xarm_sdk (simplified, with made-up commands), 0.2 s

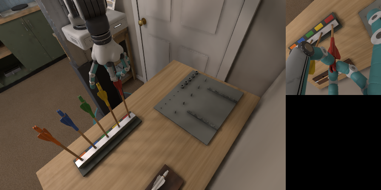R 495 -155 349, 2 0 -100, 100 -2 2, 8, tips 0 -11 132, 89 -29 145, 6 9 132, -8 10 132, -89 -29 145. Base. Camera 889 -357 718, -50 41 -76, 72 68 -11
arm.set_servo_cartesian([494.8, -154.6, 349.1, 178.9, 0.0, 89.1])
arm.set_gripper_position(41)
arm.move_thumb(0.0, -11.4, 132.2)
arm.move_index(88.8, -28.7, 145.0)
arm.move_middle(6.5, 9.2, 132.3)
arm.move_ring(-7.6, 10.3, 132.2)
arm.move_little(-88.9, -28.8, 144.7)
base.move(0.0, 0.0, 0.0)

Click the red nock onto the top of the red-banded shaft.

arm.set_servo_cartesian([494.6, -154.6, 348.3, 178.9, 0.0, 89.1])
arm.set_gripper_position(61)
arm.move_thumb(0.0, -13.4, 132.4)
arm.move_index(88.9, -28.8, 144.9)
arm.move_middle(7.9, 10.9, 132.3)
arm.move_ring(-8.8, 11.7, 132.2)
arm.move_little(-88.6, -28.7, 144.8)
base.move(0.0, 0.1, 0.0)
